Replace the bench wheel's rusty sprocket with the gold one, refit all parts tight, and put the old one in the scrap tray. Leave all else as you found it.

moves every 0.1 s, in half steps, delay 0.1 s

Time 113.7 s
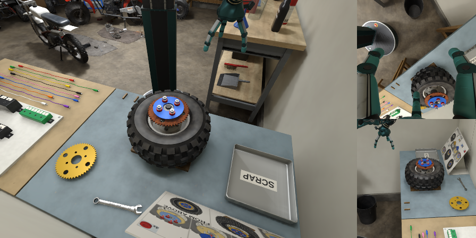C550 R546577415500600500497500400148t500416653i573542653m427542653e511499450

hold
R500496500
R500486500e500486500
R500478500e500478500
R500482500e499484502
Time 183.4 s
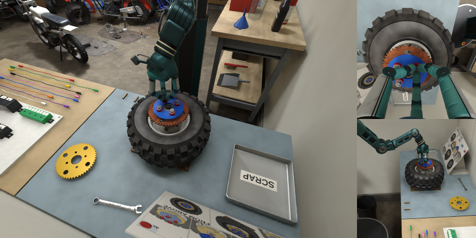C550 R488597359500600500571500570007t500489652i510506651m489506651e504554434

R502500501500472500500
R502500501498486499500t500516491i482489488m518489488
Rt500512493i486491491m514491491
Ri486491491
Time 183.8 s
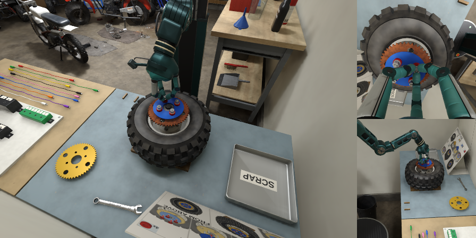C550 R488597359500600500557500582007t500489652i510506651m489506651e503556437

Rt500515492i484490489m516490489
Rt500513493i486491491m514491491
Rt500510495i489493494m510493494
R502498501500504500500t500503498i496498498m504498498
R502498501500510500500t500499500i501500500m499500500
R502498501500520500500t500499500
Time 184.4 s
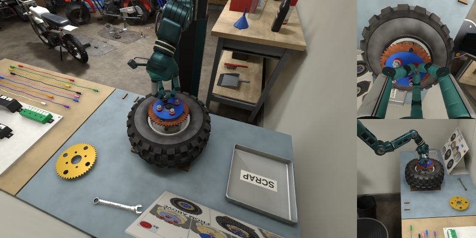C550 R488597359500600500558500582009t500488652i511506652m489507651e503556437

R500500500500534500500t500499500i501501500m499501500
R500500500501558498500t500498500i502501500m498501500
R500500500503580500500t500496500i504502500m496502500
R500500500502588501500t500497499m498501500
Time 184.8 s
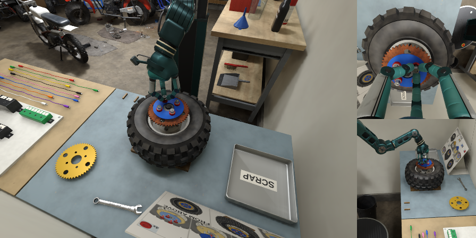C550 R488597359501600500578499562013t500485652i512507652m487507652e504554434

R501500498500588503500
R501500498500590500500t500498500i502501500m499501500
R500498500500590500500m498501501
R498498499502588501500
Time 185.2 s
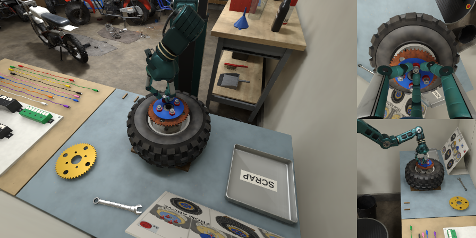C550 R488598359501600500600499499020t500481652i516509652m485509652e506546425

R498498499502584501500i501501501
R498498499500568500500
R500500500500548500500
R500500500500528500500
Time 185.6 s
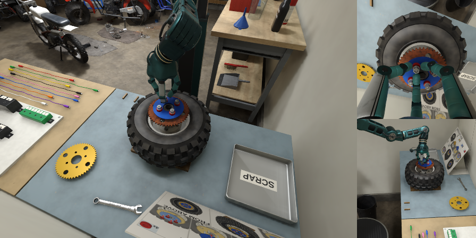C550 R488597359500600500581500442023t500480652i517510652m483510652e504533414

R500498500501514498500
hold
hold
hold
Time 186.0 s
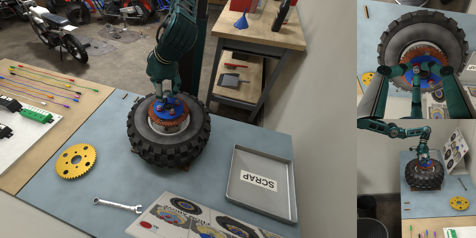C550 R488597359500600501572500431023t500480652i517510653m483510652e503527411

R500500500499498502500t500504501i495497500m504498500
R500500500499496502500
R500500500500494500500t500505500i495497500m505497500
Rt500506500i495497500m505497500
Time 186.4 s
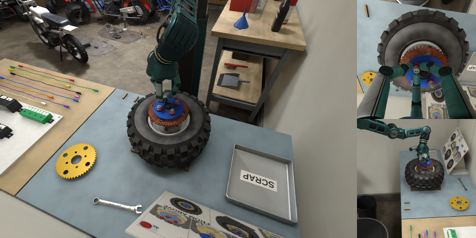C550 R488597359500600500573500432017t500483653i514508653m486508653e504529412

R500500500500496500500t500506500i495497500m502499500
R500500500500494500500t500502499i496498498m503498498
Rt500505496i492495494m508496495
R500502500500494500500t500507495i489494493m511494493
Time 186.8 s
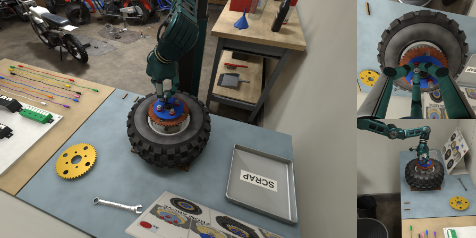C550 R488597359500600500576500435012t500486654i512507654m487507653e504530412

R500500500500488500500t500506497i492495495m509495495
R500500500500474500500
R500500500498442499500m508496496
R500500500498410499500
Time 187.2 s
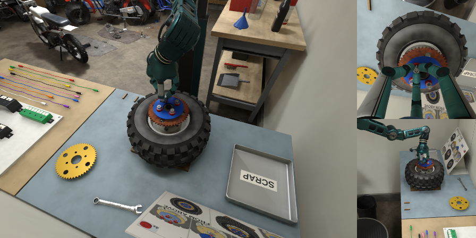C550 R488597359500600500583500444010t500486652i511507652m488507652e504533414

R502500501500394500500
R502500501499392502500t500507496i491495495m508496496
R499500502499392502500t500508496i490494495m509495496
R499500502500392500500i490494494m509495495
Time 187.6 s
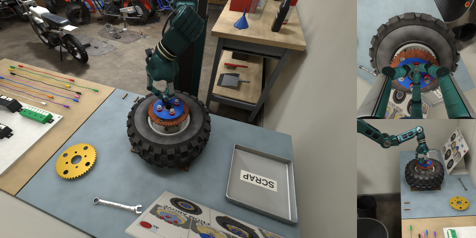C550 R488597359500600500599500515009t500487652i511506652m489506652e506548427

R499500502500392500500
R500500500498398499500
R500498500498422499500
R499496502500450500500
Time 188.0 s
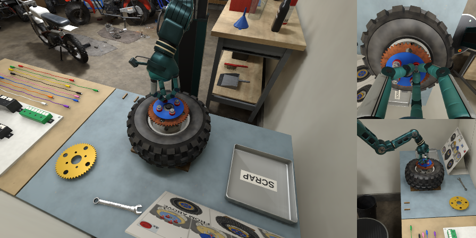C550 R488597359500600500557499582008t500487652i510506652m490506652e503556437

R500496500500472500500
R500496500500486500500
R500498500500494500500
hold
